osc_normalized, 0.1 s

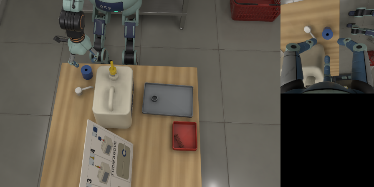R 474 -22 150, -1 0 -100, -83 55 1, 64, tips 0 -40 147, 34 20 147, -35 20 146. Camera 1185 313 1310, -44 -6 -89, -12 99 -1

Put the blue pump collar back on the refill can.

[-0.003, -0.011, -0.118, 0.000, -0.004, 0.044, 0.11, 0.000, 0.000, 0.000, 0.000, 0.000, 0.000, 0.000, 0.000, 0.000]
